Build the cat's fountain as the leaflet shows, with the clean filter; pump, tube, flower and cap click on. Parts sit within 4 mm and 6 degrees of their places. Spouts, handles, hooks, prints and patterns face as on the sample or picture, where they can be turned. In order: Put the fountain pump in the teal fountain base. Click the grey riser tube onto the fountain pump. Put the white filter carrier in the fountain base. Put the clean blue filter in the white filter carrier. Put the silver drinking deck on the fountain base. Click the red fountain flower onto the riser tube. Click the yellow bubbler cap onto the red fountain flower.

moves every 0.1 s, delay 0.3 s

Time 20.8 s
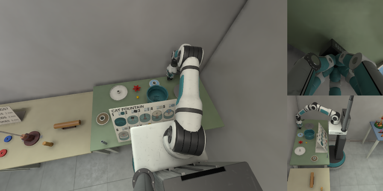C560 R565719435499600501401499512004t500490647i510497647m506508647r494508647l491497647e554592356 E490560

R474477460500502500500t500518488i476508482m484477480r515479482l523507483
R473483458500502500500i476507483
R472487457499502500500m484478481
R472489456499502500500
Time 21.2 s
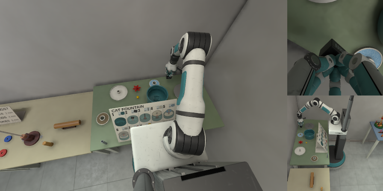C560 R558703423500600501401500515003t500490647i510497647m505508647r494508647l491497647e550572348 E490560

R473491456499502501500
R473496457499502501500
R473503458500502500500l522508484
R478512464500502500500
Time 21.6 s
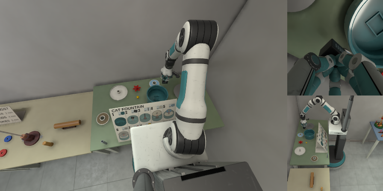C560 R546697405500600501402500518003t500490647i510497647m505508647r494507647l491497647e544557338 E490560

R483519472499502500500
R488525481499502501500t500513492i483505489m489483487r512485488l515505490
R493529487500502501500
R496531492500502500500
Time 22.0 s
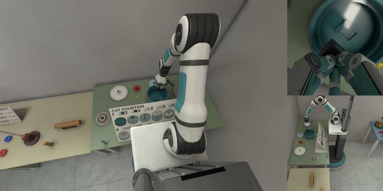C560 R534698387500600501402500521003t500491646i509497647m505508647r494508647l491497647e538550331 E490560

R498531494500502500500t500515490i481506487m487481484r513483486l517506488
R500526497t500517489i478507485m485479482r514481484l519507486
R501518499501501500500t499519488i476507483m484477480r516479482l521508485
R501509499
